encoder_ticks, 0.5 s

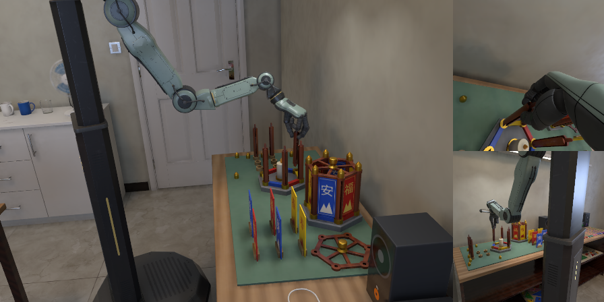R joints 19 23 81 -20 -72 32, 682 -260 216, 1 -2 -100, 64 -77 2, 14, tips 20 41 148, 31 74 150, 8 73 150, -13 52 67. Torso joints 803. Base. Camera -174 -1520 774, 36 85 -38, 91 -41 -7
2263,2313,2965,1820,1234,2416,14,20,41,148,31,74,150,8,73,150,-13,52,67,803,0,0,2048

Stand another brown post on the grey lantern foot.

2263,2315,2959,1814,1240,2426,0,22,62,141,29,62,146,7,63,145,-13,52,67,803,0,0,2048
